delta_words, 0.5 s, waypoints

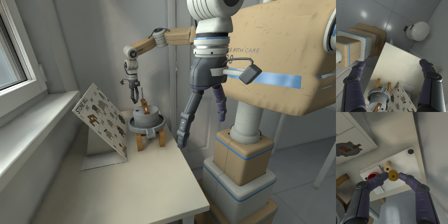R -229 354 963, -1 100 0, 15 0 99, 20, tips 0 -15 146, 0 21 146. L 75 172 290, 0 100 0, -74 0 -68, 126, tips 0 73 146, 0 -72 147. Base. Camera 469, -1 42 91, 100 3 0

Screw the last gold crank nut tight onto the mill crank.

R right 20 up 67 near 147 ccw 34 close 14t500509497i500485495 L right 0t500501500i500499500 B500500500
